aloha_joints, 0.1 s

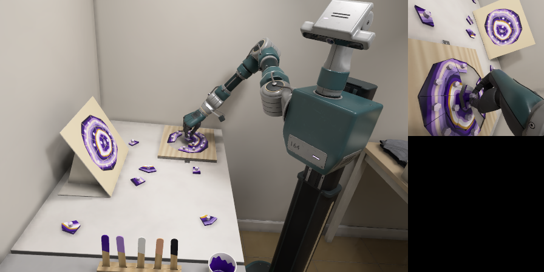R joints 63 133 -123 101 25 15 33, 86 -625 852, 1 -31 -95, 100 0 1, 2, tips 15 35 124, 16 58 125, 7 45 63, -10 43 56, -22 42 51. Torso joints 710. Base. Camera 805 391 1512, -55 -69 -47, -81 58 10
[1.104, 2.321, -2.149, 1.770, 0.441, 0.258, 0.581, 0.02, 0.015, 0.035, 0.124, 0.016, 0.058, 0.125, 0.007, 0.045, 0.063, -0.010, 0.043, 0.056, -0.022, 0.042, 0.051, 0.710, 0.000, 0.000, 0.000]

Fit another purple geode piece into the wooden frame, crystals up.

[1.120, 2.316, -2.161, 1.768, 0.441, 0.248, 0.575, 0.00, 0.016, 0.040, 0.123, 0.017, 0.053, 0.124, 0.007, 0.045, 0.065, -0.010, 0.042, 0.058, -0.021, 0.041, 0.053, 0.710, 0.000, 0.000, 0.000]
